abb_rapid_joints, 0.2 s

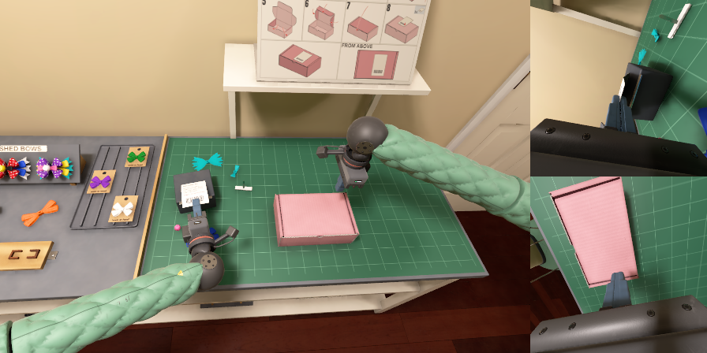R joints 53 33 -67 111 61 -100 -23, 673 -61 171, 0 0 -100, 100 3 0, 0. L joints 24 62 -71 120 -44 -73 17, 654 355 111, 97 22 -13, -13 -3 -99, 0. Torso joints 793. Base. Camera 249 224 796, 59 -9 -80, -5 -100 7
T_ROB_R: MoveAbsJ [52.9,33.3,-67.2,110.9,61.2,-100.5,-23.1], vmax, fine, tool0;
T_ROB_R: g_MoveTo 0.0;
T_ROB_L: MoveAbsJ [24.3,61.8,-70.6,120.5,-44.3,-72.6,17.2], vmax, fine, tool0;
T_ROB_L: g_MoveTo 0.0;
Set_torso [793.1];
Set_base [0.0,0.0,0.0];

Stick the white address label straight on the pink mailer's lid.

T_ROB_R: g_MoveTo 0.4;
T_ROB_L: MoveAbsJ [24.3,61.9,-70.6,120.6,-44.2,-72.6,17.2], vmax, fine, tool0;
T_ROB_L: g_MoveTo 0.1;
